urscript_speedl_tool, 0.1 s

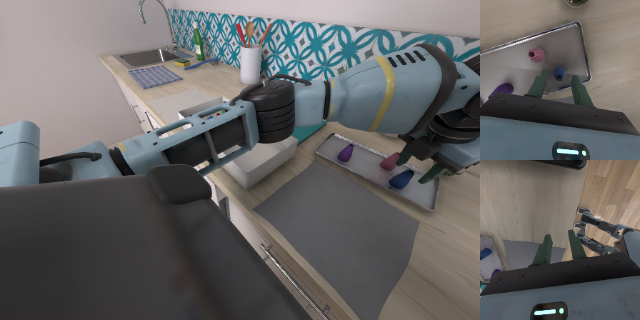R 318 192 -87, 0 100 -1, -46 0 -89, 32. L 409 285 247, 28 96 9, 27 1 -96, 46. Base. Head 49 46. Camera 1250, 0 72 70, 100 0 0

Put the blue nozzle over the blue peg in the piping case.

speedl(in_tool([0.000, 0.000, 0.000, 0.00, 0.00, 0.00]), a=5) # right
rq_move(181) # right
speedl(in_tool([-0.037, -0.006, 0.113, 0.00, 0.00, 0.00]), a=5) # left
rq_move(149) # left
set_base([0.000, 0.000, 0.00])
set_head([0.00, 0.00])
